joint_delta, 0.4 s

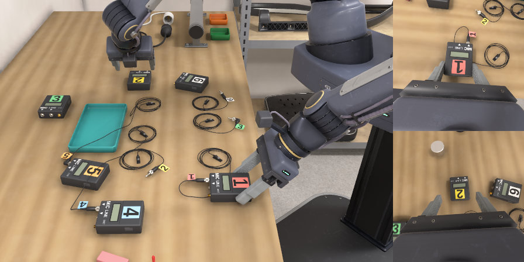R joints 6 55 -29 76 143 -60 127, 454 -506 83, -36 -49 -79, -81 59 0, 84. L joints 7 69 25 111 27 -33 106, 499 -23 19, 52 -39 -76, -60 -80 0, 64. Torso joints 564. Camera 943 403 586, -50 -64 -58, -79 61 0

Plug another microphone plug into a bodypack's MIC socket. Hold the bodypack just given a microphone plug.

R501500500500500501500500 L498494500504504500500520
